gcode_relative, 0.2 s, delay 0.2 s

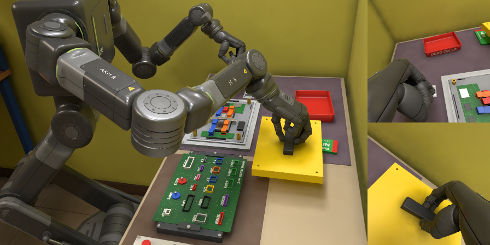R 560 -203 80, -1 0 -100, 96 -27 -1, 19, tips 15 30 124, 24 64 126, 6 64 125, -10 43 56, -22 42 51. L 461 192 102, -1 -41 -91, -100 2 0, 0, tips 21 -44 81, 17 -48 125, 6 -44 74, -10 -40 66, -23 -38 60. Base. Camera 362 -992 636, -7 85 -53, 99 2 -10

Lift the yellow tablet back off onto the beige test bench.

T1 G91 G1 X7.4 Y-36.7 Z-7.4 A0.0 B0.0 C0.0 S4.0
T2 G91 G1 X0.2 Y-0.5 Z0.0
